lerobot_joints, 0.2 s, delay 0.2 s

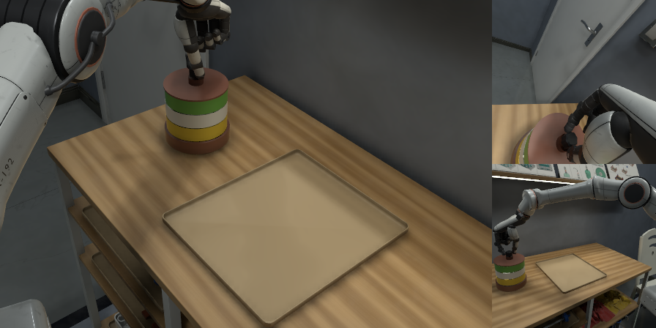R joints -49 57 46 -2 47 -32, 592 674 935, 3 -1 -100, 46 89 1, 8, tips 8 44 177, 33 83 178, 8 63 108, -14 58 97, -31 57 87. Torso joints 501. Camera 225 -346 1499, 35 71 -61, 91 -42 3
{"j1.pos": -48.7, "j2.pos": 56.8, "j3.pos": 46.1, "j4.pos": -1.8, "j5.pos": 47.2, "j6.pos": -32.3, "grip.pos": 6, "thumb_x.pos": 7.9, "thumb_y.pos": 43.5, "thumb_z.pos": 176.8, "index_x.pos": 33.1, "index_y.pos": 83.0, "index_z.pos": 178.2, "middle_x.pos": 8.2, "middle_y.pos": 63.3, "middle_z.pos": 108.3, "ring_x.pos": -13.8, "ring_y.pos": 58.1, "ring_z.pos": 97.1, "little_x.pos": -30.7, "little_y.pos": 56.6, "little_z.pos": 87.2, "t1.pos": 501.1}

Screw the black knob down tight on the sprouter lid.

{"j1.pos": -48.8, "j2.pos": 56.8, "j3.pos": 46.1, "j4.pos": -1.9, "j5.pos": 47.2, "j6.pos": -32.2, "grip.pos": 0, "thumb_x.pos": 22.8, "thumb_y.pos": 45.8, "thumb_z.pos": 176.2, "index_x.pos": 23.2, "index_y.pos": 82.8, "index_z.pos": 177.3, "middle_x.pos": 8.2, "middle_y.pos": 63.2, "middle_z.pos": 108.3, "ring_x.pos": -13.8, "ring_y.pos": 58.2, "ring_z.pos": 96.3, "little_x.pos": -30.5, "little_y.pos": 56.6, "little_z.pos": 87.3, "t1.pos": 501.2}
